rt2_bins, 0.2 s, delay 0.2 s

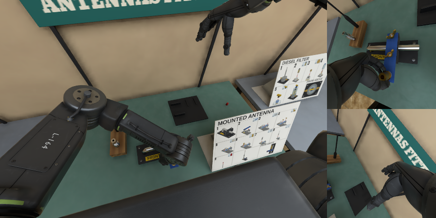R 440 -243 518, 0 1 -100, 91 42 0, 81, tips 13 -10 103, 18 89 104, 3 90 105, -11 90 102, -24 88 86. L 243 -94 119, -29 -30 -91, -64 -65 42, 25, tips 12 -17 104, 20 -56 106, 5 -55 105, -9 -34 55, -18 -33 50. Base. Head -14 55. Camera 124 -20 709, 56 -14 -82, -24 -97 0

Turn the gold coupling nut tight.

0 128 128 128 128 128 128 0 128 128 128 128 128 128 128 128 128 128 128 128 128 128 128 128 128 128 128 128 128 239 128 128 128 128 130 128 128 129 128 129 128 128 128 129 128 128 128 128 128 128
